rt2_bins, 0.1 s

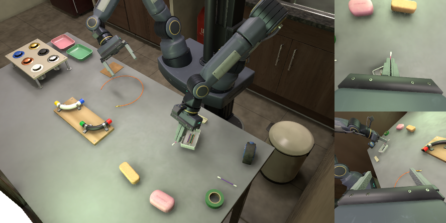R 413 -106 165, 7 86 -50, 85 -31 -43, 110. L 470 288 60, 48 0 -88, 0 -100 0, 1. Camera 874 746 901, -41 -52 -75, -73 68 -7

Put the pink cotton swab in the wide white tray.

0 128 128 128 128 128 128 0 122 129 127 128 128 142 255
